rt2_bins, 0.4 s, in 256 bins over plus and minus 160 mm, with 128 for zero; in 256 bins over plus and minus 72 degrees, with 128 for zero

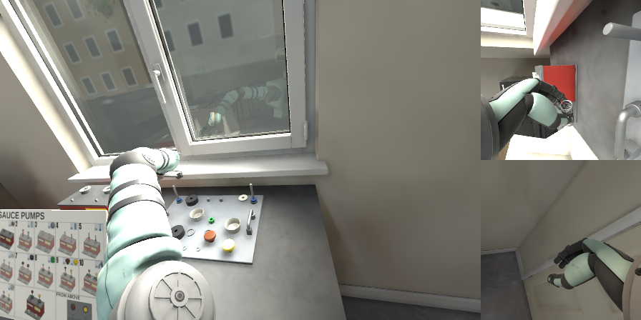R 722 -148 321, 0 1 -100, 98 -19 0, 22, tips 13 22 105, 20 56 105, 5 57 106. L 72 836 108, -58 -26 -77, 41 -91 -1, 17, tips 13 -23 105, 20 -53 105, 6 -52 105. Base. Head 59 20. Camera 153 83 511, 40 80 -44, 84 -52 -17

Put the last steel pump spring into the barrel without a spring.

0 128 128 128 128 128 128 186 128 128 128 128 128 128 128 128 128 148 126 138 137 112 130 249 128 129 129 128 128 128 128 128 128 128 128 128 128 128
